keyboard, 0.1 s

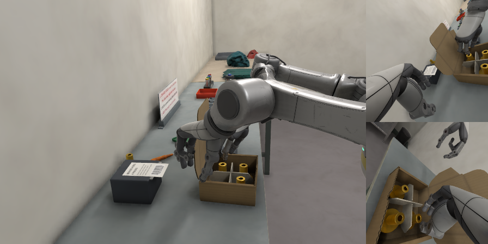R 114 415 857, -26 93 27, -74 -1 -68, 25, tips 15 29 133, 26 70 135, 7 70 135, -11 47 60. L 7 324 599, -18 98 9, 57 18 -80, 45, tips 14 -20 134, 25 -81 135, 7 -81 135, -11 -43 72. Base. Camera 509, -2 33 94, 100 7 0

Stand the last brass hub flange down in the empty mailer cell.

R> d5 r17 w10 z3 ring 0 0 2 L> a8 r7 w20 k1 e3 j1
